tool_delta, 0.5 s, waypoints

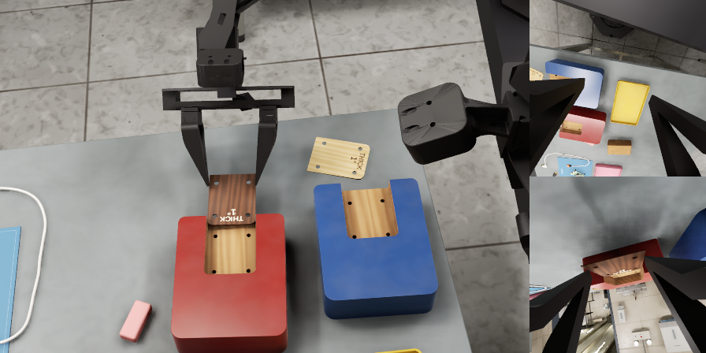R -78 759 558, -1 65 -76, 100 0 -2, 55. L 186 574 374, -1 100 0, 1 0 -100, 66. Camera 810, -4 81 59, 100 5 0

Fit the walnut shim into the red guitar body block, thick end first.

R484501523500500500497 L500500500
